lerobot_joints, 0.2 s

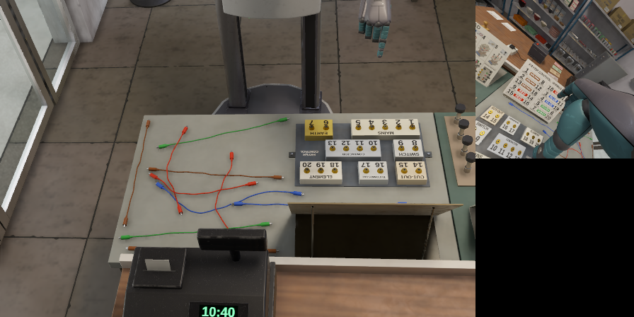R joints -38 115 185 -22 -85 34, 633 389 477, 0 0 -100, 100 0 0, 65, tips 15 -10 122, 15 103 119, 6 37 87, -9 32 80, -20 34 75. Torso joints 696. Base. Camera 1879 275 1484, -63 -15 -76, -13 99 -9
{"j1.pos": -38.1, "j2.pos": 115.3, "j3.pos": 185.3, "j4.pos": -21.9, "j5.pos": -85.0, "j6.pos": 34.0, "grip.pos": 70, "thumb_x.pos": 14.9, "thumb_y.pos": -10.1, "thumb_z.pos": 121.9, "index_x.pos": 15.4, "index_y.pos": 103.2, "index_z.pos": 118.6, "middle_x.pos": 6.3, "middle_y.pos": 36.7, "middle_z.pos": 87.0, "ring_x.pos": -9.1, "ring_y.pos": 31.9, "ring_z.pos": 79.8, "little_x.pos": -19.7, "little_y.pos": 33.5, "little_z.pos": 75.3, "t1.pos": 696.3, "forward.pos": 0.0, "left.pos": 0.0, "turn_left.pos": 0.0}

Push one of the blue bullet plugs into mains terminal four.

{"j1.pos": -37.8, "j2.pos": 115.3, "j3.pos": 185.4, "j4.pos": -21.7, "j5.pos": -84.9, "j6.pos": 33.8, "grip.pos": 70, "thumb_x.pos": 14.8, "thumb_y.pos": -9.7, "thumb_z.pos": 122.0, "index_x.pos": 16.2, "index_y.pos": 103.4, "index_z.pos": 119.0, "middle_x.pos": 6.2, "middle_y.pos": 36.6, "middle_z.pos": 86.7, "ring_x.pos": -9.2, "ring_y.pos": 31.3, "ring_z.pos": 78.6, "little_x.pos": -18.2, "little_y.pos": 32.7, "little_z.pos": 72.6, "t1.pos": 696.3, "forward.pos": 13.4, "left.pos": -13.3, "turn_left.pos": 0.0}
